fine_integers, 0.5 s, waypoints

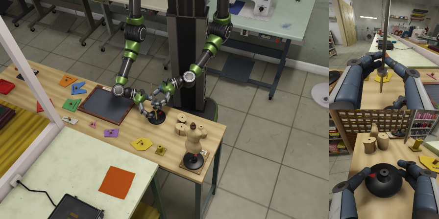R 493 -67 47, 42 83 -37, 91 -40 14, 60, tips 0 -39 146, 12 38 147, -12 38 147. L 559 -31 201, 95 -30 -1, -30 -95 -2, 2, tips 0 8 145, 12 -11 146, -12 -11 146. Base. Camera 1456 347 1338, -59 -22 -78, -25 96 -8
49317,-6692,4682,-18262,-13130,-13511,5987,0,-3939,14560,1151,3758,14682,-1151,3758,14682,55930,-3079,20134,20740,-3363,20544,247,0,844,14497,1151,-1129,14644,-1151,-1098,14642,0,0,0

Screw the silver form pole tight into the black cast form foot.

49307,-6697,4682,-18269,-13132,-13509,6004,0,-3953,14537,1151,3763,14617,-1152,3762,14617,49101,-5707,16618,20360,-4162,20198,0,0,-148,14084,1151,-266,14296,-1151,-293,14337,-6,-7,-2
